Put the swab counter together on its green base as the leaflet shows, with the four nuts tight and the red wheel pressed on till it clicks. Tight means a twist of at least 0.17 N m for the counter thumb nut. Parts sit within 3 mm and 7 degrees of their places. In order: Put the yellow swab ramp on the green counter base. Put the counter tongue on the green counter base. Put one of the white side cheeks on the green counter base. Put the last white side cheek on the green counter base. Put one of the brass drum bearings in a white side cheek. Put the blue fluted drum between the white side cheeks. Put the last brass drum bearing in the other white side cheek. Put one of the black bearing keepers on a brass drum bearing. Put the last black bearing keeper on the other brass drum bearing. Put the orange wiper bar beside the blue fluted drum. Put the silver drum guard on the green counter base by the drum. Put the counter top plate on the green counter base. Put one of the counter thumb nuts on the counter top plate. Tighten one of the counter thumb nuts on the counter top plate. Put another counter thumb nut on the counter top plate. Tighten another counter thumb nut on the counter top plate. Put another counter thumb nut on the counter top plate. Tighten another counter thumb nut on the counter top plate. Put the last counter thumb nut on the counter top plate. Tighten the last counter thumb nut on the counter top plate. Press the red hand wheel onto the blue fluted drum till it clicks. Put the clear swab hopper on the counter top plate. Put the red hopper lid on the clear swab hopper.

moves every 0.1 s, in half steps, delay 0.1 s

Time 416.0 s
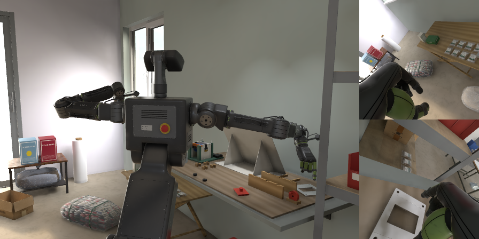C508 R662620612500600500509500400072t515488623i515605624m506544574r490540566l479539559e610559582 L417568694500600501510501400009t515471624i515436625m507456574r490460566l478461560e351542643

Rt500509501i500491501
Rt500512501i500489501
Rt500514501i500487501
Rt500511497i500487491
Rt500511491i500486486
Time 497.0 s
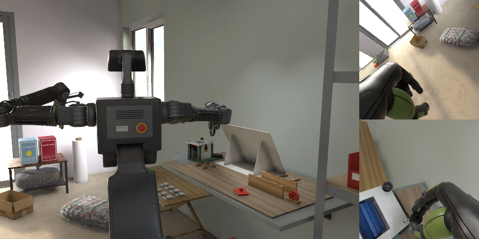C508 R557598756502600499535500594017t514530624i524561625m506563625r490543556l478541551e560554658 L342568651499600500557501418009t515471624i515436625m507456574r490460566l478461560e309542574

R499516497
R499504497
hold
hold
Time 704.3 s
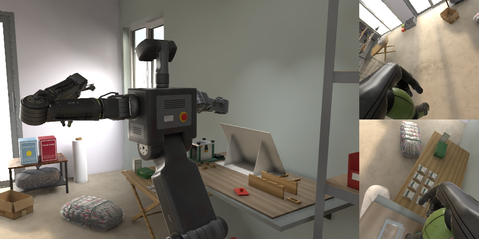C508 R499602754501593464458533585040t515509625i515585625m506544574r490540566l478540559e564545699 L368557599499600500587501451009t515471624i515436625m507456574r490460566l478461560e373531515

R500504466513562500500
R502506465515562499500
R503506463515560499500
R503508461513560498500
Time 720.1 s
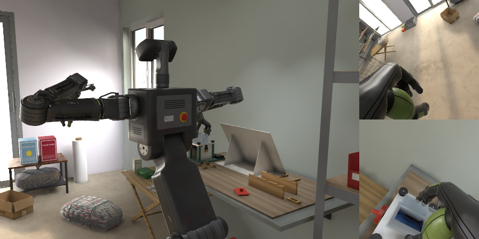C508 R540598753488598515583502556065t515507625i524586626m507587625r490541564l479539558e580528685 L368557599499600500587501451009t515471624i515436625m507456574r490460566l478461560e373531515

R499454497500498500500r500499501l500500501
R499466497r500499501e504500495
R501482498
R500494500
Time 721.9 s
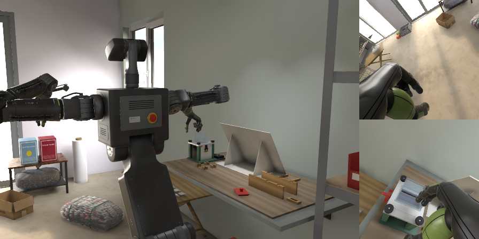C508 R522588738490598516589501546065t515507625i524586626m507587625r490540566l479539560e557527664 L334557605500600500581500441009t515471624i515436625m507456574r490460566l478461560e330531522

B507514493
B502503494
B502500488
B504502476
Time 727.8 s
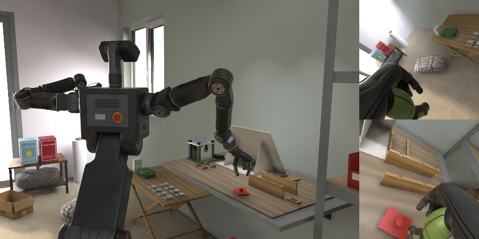C508 R577616600500600500600500510019t515523625i515571626m506543574r490540566l478539560e542507555 L364557700500600501511501401009t515471624i515436625m507456574r490460566l478461560e298531648

R501498503
hold
hold
R497518501
R496538505500498500500
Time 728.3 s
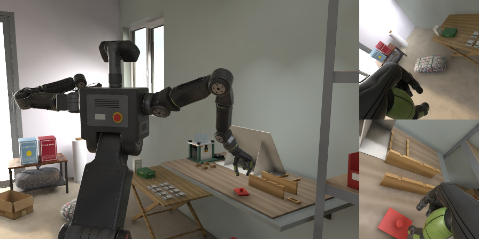C508 R577616601500600500600500510019t515523625i515571626m506543574r490540566l478539560e542507555 L364557700500600501511501401009t515471624i515436625m507456574r490460566l478461560e298531648

R495552507
R498556506
R499554504
R498546499499500502500
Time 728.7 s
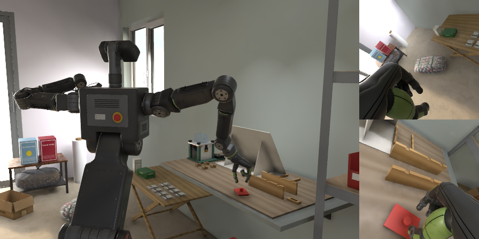C508 R577627601500600500599500511019t515523625i515571626m506543574r490540566l478539560e547515559 L364557700500600501511501401009t515471624i515436625m507456574r490460566l478461560e298531648

R498534499
R497522501500500500500
R497510501
R500502500
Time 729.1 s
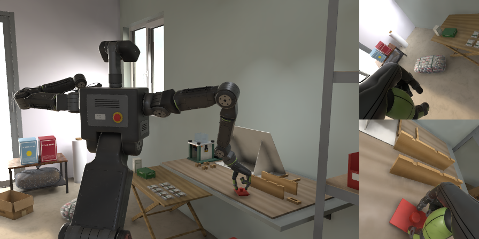C508 R576635601499600500599501511019t515523625i515571626m506543574r490540566l478539560e551521563 L364557700500600501511501401009t515471624i515436625m507456574r490460566l478461560e298531648

hold
hold
Rt500506500i500494500
hold
Rt500506500i500494500
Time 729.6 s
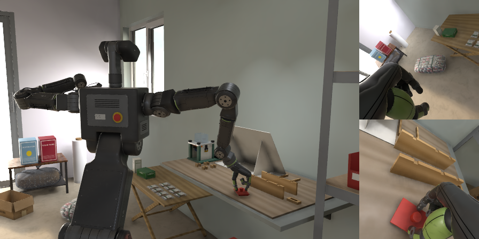C508 R577635601499600500599501511018t515524625i515570626m506543574r490540566l478539560e551521563 L364557700500600501511501401009t515471624i515436625m507456574r490460566l478461560e298531648

Rt500505500i501493500
Rt500505500i501494500
Rt500505500i501493500
Rt500504498i500495498
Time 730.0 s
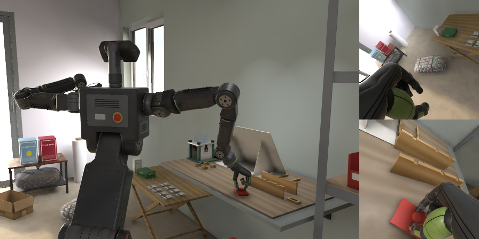C508 R577635601499600500599500511008t515530625i516563626m506543574r490540566l478539560e551521563 L364557700500600501511501401009t515471624i515436625m507456574r490460566l478461560e298531648

Rt500509497i501491497m500500498r500500498l501500498
Rt501514495i502487495m500500497r500500497
Rl501500497
Rt501510497i501491497m500500497r500500497
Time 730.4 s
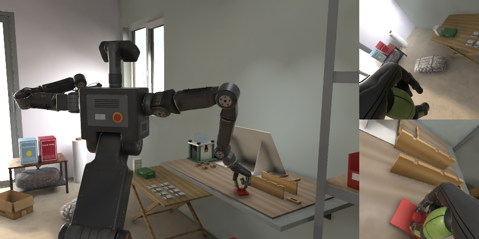C508 R577635601499600500599501511006t515531624i516561626m506544572r490540565l479539558e551521563 L364557700500600501511501401009t515471624i515436625m507456574r490460566l478461560e298531648

Rt501506499i501494499m500500497r500500497l501500497
Rm500500497r500500497
Ri501494498m500500497r500500497l500500498
Rm500500497r500501498l500501499
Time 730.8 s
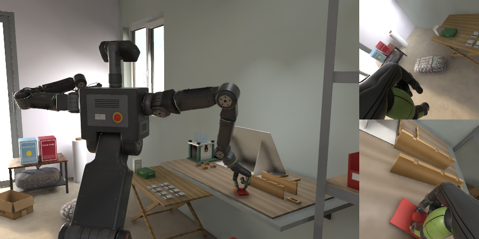C508 R577635601499600500599500511007t515531624i516561626m506544569r490540561l479539555e551521563 L364557700500600501511501401009t515471624i515436625m507456574r490460566l478461560e298531648

hold
hold
hold
Rr499501499l500501499
R499490502
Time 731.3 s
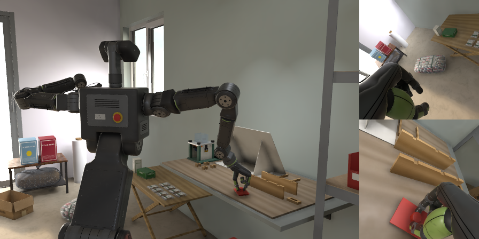C508 R577635601499600500599501511007t515531625i516561625m507544566r490541559l479540554e551521563 L364557700500600501511501401009t515471624i515436625m507456574r490460566l478461560e298531648

R499470502
R500446506
R500422517500498500500
R500410542500494500500
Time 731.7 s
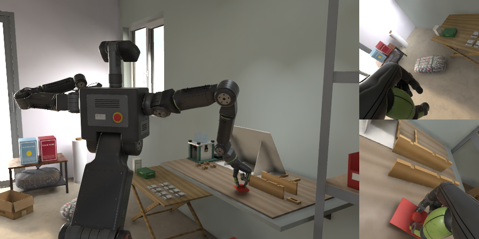C508 R577629602500600500599500511007t515531625i516561625m507544566r490541559l478541553e548517560 L364557700499600501511501401009t515471624i515436625m507456574r490460566l478461560e298531648

R494416576500488500500
R485430607500484500500t501507498
R479446624500484500500
R477458628502484501500t501508498i501493498
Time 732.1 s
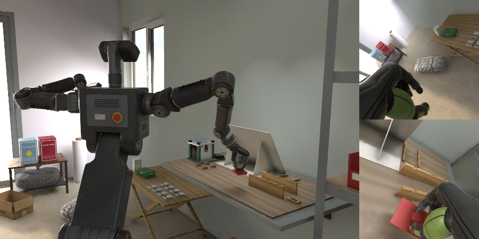C508 R576612617500600500598500518007t515531625i516561625m507544566r490541559l478541553e546510560 L363557700500600501511501401009t515471624i515436625m507456574r490460566l478461560e298531648

R477464630502484501500t501509498i501491498m500501499r500501499
R475464629500482500500t501511497i501490497m500501498r500501498l500500499
R471462628500482500500t501507498i501494498
R470462625502484501500r500501500
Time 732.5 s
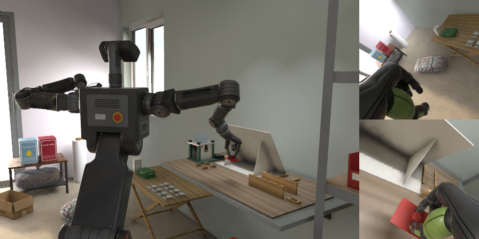C508 R571604644499600499595501530006t516532624i515561626m507545565r490542558l478541553e554520570 L364557700500600501511501401009t515471624i515436625m507456574r490460566l478461560e298531648

R463462625503486499500m500499501r500500501l501500500
R458462623501486498500l501500501
R452462621500488500500
R447462619500488500500
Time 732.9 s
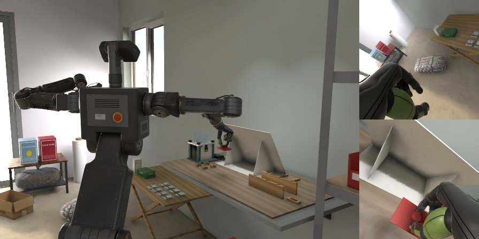C508 R564596671500600500591501541006t516532624i516562625m507544565r490542558l479541552e559537587 L364557700500600501511501401009t515471624i515436625m507456574r490460566l478461560e298531648

R445462618501488498500e486556622
R443462616503488499500e477534623
R443462616502488501500
R447466619500488500500
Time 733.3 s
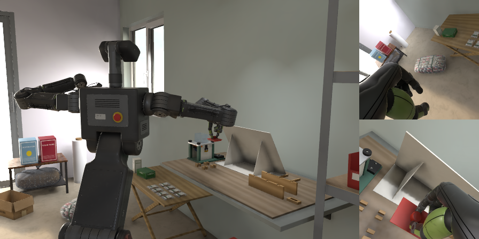C508 R553589697499600499587501549006t516532624i516562625m507544565r490542558l479541553e557549613 L364557700499600501511501401009t515471624i515436625m507456574r490460566l478461560e298531648

R452472621501490498500i501493498m500500501
R458480623503492499500t500508498i501491498
R467492626t500509497i501490497m500501499r500500499l500500499
R477502623t501511497i502489497m500501498r500501498
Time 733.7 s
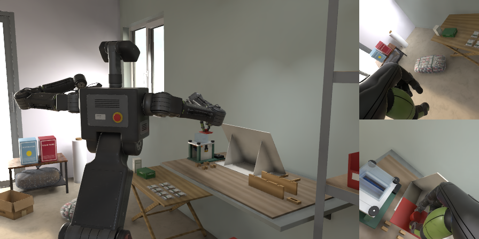C508 R543583724499600499583501555006t516532624i516561625m507544566r490542558l479541553e546551639 L364557700499600501511501401009t515471624i515436625m507456574r490460566l478461560e298531648

R486508616t501512496i502488496l500500498
R492510599t501513496i502487496m500500498
R496508571
R500504542503500499500r500500499
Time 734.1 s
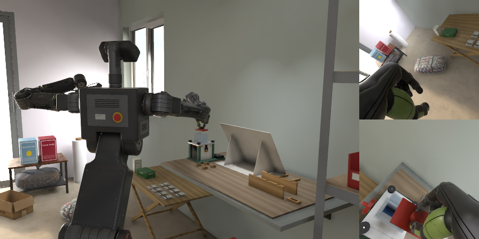C508 R539584749499600499583502556006t515532624i516561625m507545564r490543557l478541551e528548660 L363557701500600501511501401009t515471624i515436625m507456574r490460566l478461560e298531647

R503500516l500501500
R506500502t501512497
R505500498503500499500t500508498i501491497
Rt500505499i501494499m500500501r500500501l501500501
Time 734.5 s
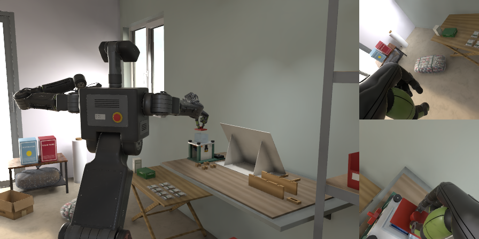C508 R539585755499600499583501556006t515532624i515561625m507545563r490543556l478542551e521546665 L363557700500600501511501401009t515471624i515436625m507456574r490460566l478461560e298531647

R504500495m500500502l501499501
R508506490505502504500r500499502l501499502e517504489
R510512484507504505500i501493498m500500502
R510514484
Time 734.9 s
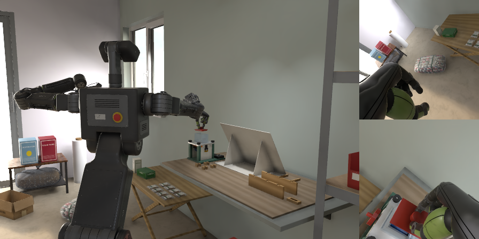C508 R539586755499600501583501556007t515531624i516561626m507545564r490543557l479541552e523546663 L363557700500600501511501401009t515471624i515436625m507456574r490460566l478461560e298531647

R506512489501500503500
R502506494
hold
hold
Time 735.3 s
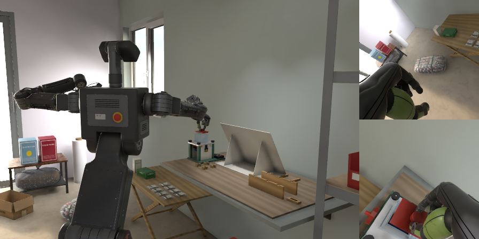C508 R541589753497600503584501555007t515531624i516561626m507544565r490542558l479541553e526548661 L363557700500600501511501401009t515471624i515436625m507456574r490460566l478461560e298531647

hold
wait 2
R502498494
hold
Rt502507498i501494498r500500501
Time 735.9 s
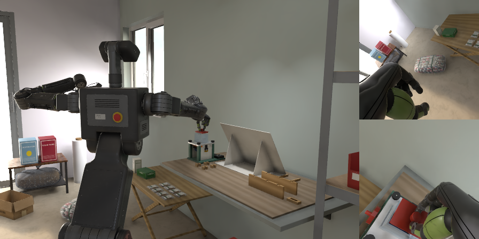C508 R540589753497600503584501555007t515531624i516561626m507544565r490542558l479541553e526549661 L363557700500600501511501401009t515471624i515436625m507456574r490460566l478461560e298531647

hold
hold
hold
R501500498
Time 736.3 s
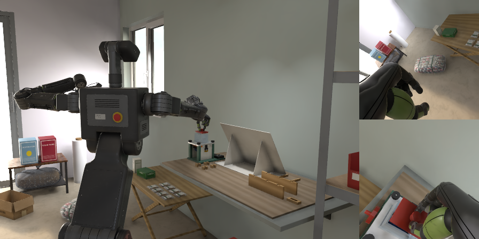C508 R540589752497600503584501555007t516532624i516561626m507545565r490542559l479541553e526549661 L363557700500600501511501401009t515471624i515436625m507456574r490460566l478461560e298531647

R500504500497498503500
R499508502t500506498
R500508500
R503508499499500502500
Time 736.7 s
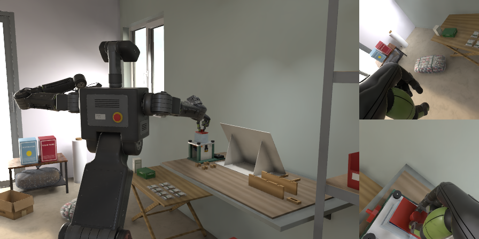C508 R540590753496600501583503555007t516532624i516561626m507545565r490542559l479541553e525548662 L363557700500600501511501401009t515471624i515436625m507456574r490460566l478461560e298531647

R503508497
R501508496500500500500
hold
hold
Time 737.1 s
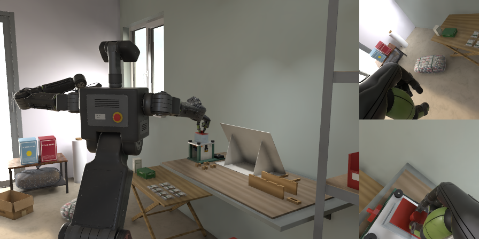C508 R540592753495600501583504555007t516531624i516561625m507545565r490542559l479541553e524549662 L363557700500600501511501401009t515471624i515436625m507456574r490460566l478461560e298531647

Rt500506499i500495499
Rt500502500i500498500
Rt500499500i500501500
Rt500497500i500504500
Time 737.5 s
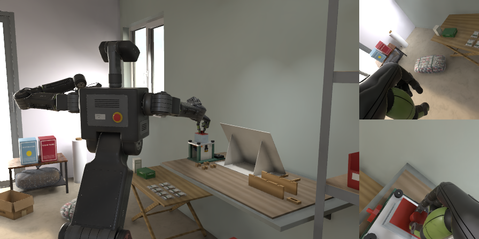C508 R540592753495600501583503556007t516530624i515561626m507545565r490542559l479541553e524549662 L363557700500600501511501401009t515471624i515436625m507456574r490460566l478461560e298531647

Rt500495500i500506500
Rt500492500i500510500m500499503r500499503l500499502
R501500498t500495500i499511500m500498504r500498503
Rt500498500i499510500m500500503r500498504l501498503
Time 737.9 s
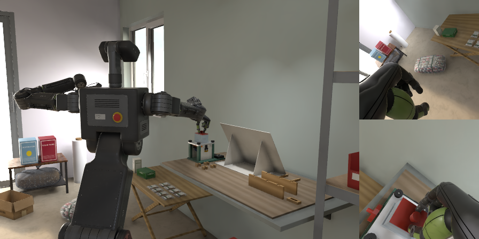C508 R540592753495600501583504555016t515524624i516567625m507544567r490541560l479540554e524549662 L363557700500600501511501401009t515471624i515436625m507456574r490460566l478461560e298531647

R501498498m499500506r500499503l501498503
R501486496
R501470496r500500502l500500502
R497450490500498500500i500497500r500500502
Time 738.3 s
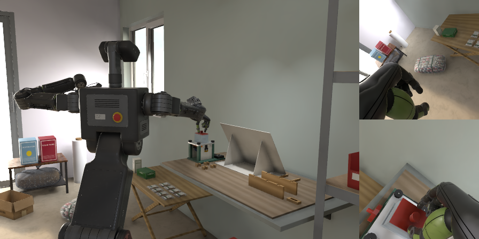C508 R540590753495600501583504555021t515523624i515575625m506543573r490540564l479538557e524549662 L363557700500600501511501401009t515471624i515436625m507456574r490460566l478461560e298531647

R487442478500496500500i500496500l500500501
R470454453500490500500i500496500l500500501
R453476430499484502500i500497500l500500501e556514452
R447492417499482502500
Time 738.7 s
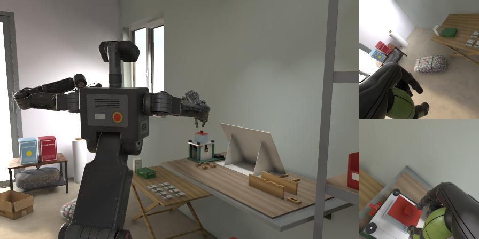C508 R535581747496600500580503560019t515524624i515572625m506543574r490540566l479538559e529547659 L363557700500600501511501401009t515471624i515436625m507456574r490460566l478461560e298531647

R443496416499482502500
R443496418499482502500
R447498423499482502500
R458498440497486501500
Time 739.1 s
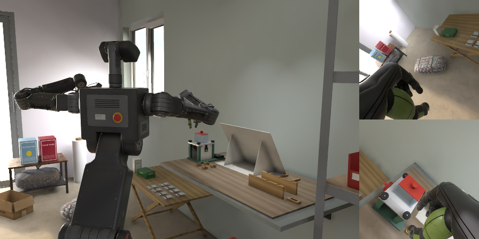C508 R523580729495600500571503570019t515524624i515571625m506543574r490540566l479539559e540552647 L363557700500600501511501401009t515471624i515436625m507456574r490460566l478461560e298531647

R471498458497490501500
R487498478
hold
hold
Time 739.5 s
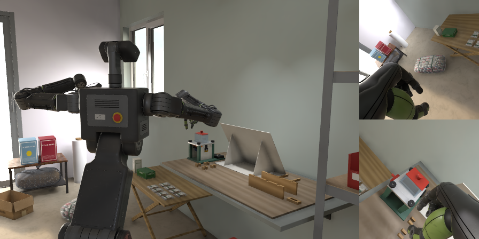C508 R518580722495600500567503574019t515524624i515571625m506543574r490540566l479539559e543553642 L363557700500600501511501401009t515471624i515436625m507456574r490460566l478461560e298531648

hold
R499498497
hold
R499498497
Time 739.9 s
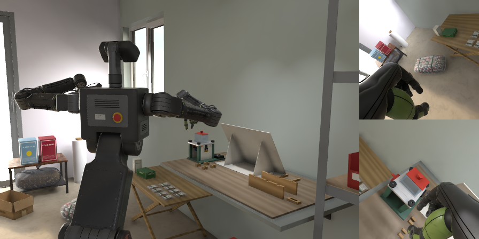C508 R518580722495600499567504574019t515524624i515571625m506543574r490540566l479539559e543553642 L363557700500600501511501401009t515471624i515436625m507456574r490460566l478461560e298531648

hold
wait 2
R499498497
hold
R501498498
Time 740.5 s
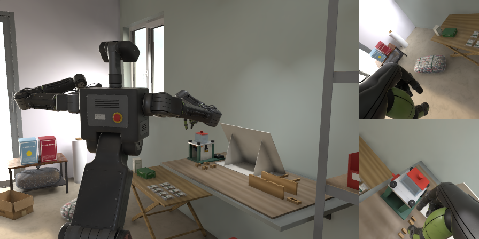C508 R517580722495600499567504574019t515524624i515571625m506543574r490540566l479539559e543553642 L363557700500600501511501401009t515471624i515436625m507456574r490460566l478461560e298531648

hold
hold
hold
hold
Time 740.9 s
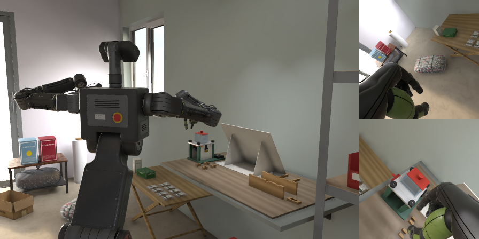C508 R517580722495600499567504574019t515524624i515571625m506543574r490540566l479539559e543553642 L363557700500600501511501401009t515471624i515436625m507456574r490460566l478461560e298531648

hold
hold
hold
hold
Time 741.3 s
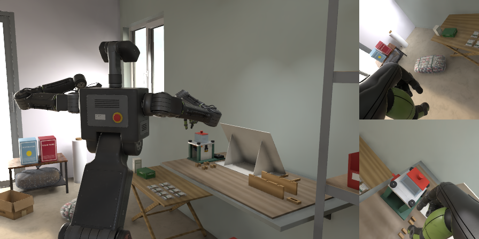C508 R517580722495600499567504574019t515524624i515571625m506543574r490540566l479539559e543553642 L363557700500600501511501401009t515471624i515436625m507456574r490460566l478461560e298531648

done
